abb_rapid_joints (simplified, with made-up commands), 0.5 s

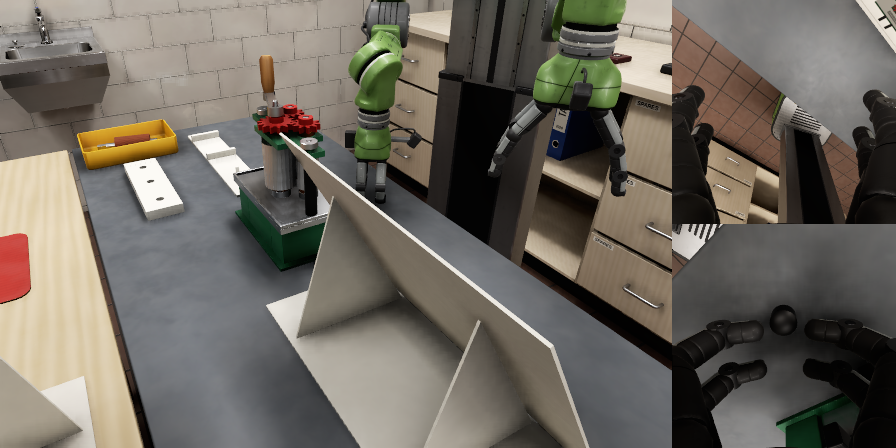R joints -31 -27 52 69 142 114 139, 366 -24 863, 0 0 -100, 82 57 0, 29, tips 18 -22 129, 18 23 129, -18 23 129, -18 -23 129. L joints 20 -19 80 55 113 156 -158, 455 337 1059, 0 0 -100, 32 -95 0, 126, tips 18 74 147, 18 -74 147, -18 -74 147, -18 74 147. Torso joints 837. Base. Camera 1094 508 1345, -65 -56 -52, -65 76 -1
T_ROB_R: MoveAbsJ [-31.3,-27.0,51.5,68.5,142.4,113.9,139.2], v10, fine, tool0;
T_ROB_R: g_MoveTo 29.2;
T_ROB_R: Set_thumb [18.5,-22.1,129.4];
T_ROB_R: Set_index [18.4,23.1,129.3];
T_ROB_R: Set_middle [-18.4,23.2,129.4];
T_ROB_R: Set_ring [-18.4,-22.6,129.4];
T_ROB_L: MoveAbsJ [20.4,-19.5,79.7,55.3,113.5,155.5,-158.3], v10, fine, tool0;
T_ROB_L: g_MoveTo 126.1;
T_ROB_L: Set_thumb [18.4,74.0,146.6];
T_ROB_L: Set_index [18.4,-74.1,146.5];
T_ROB_L: Set_middle [-18.4,-74.1,146.5];
T_ROB_L: Set_ring [-18.4,74.1,146.5];
Set_torso [836.8];
Set_base [0.0,0.0,0.0];

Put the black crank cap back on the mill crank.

T_ROB_R: MoveAbsJ [-31.3,-26.3,50.0,67.4,144.0,110.9,140.7], v30, fine, tool0;
T_ROB_R: g_MoveTo 23.7;
T_ROB_R: Set_thumb [18.5,-23.7,131.2];
T_ROB_R: Set_index [18.4,24.0,131.3];
T_ROB_R: Set_middle [-18.4,22.7,131.1];
T_ROB_R: Set_ring [-18.4,-22.9,131.2];
T_ROB_L: MoveAbsJ [20.4,-19.4,79.4,55.5,113.7,155.3,-158.2], v10, fine, tool0;
Set_torso [837.9];
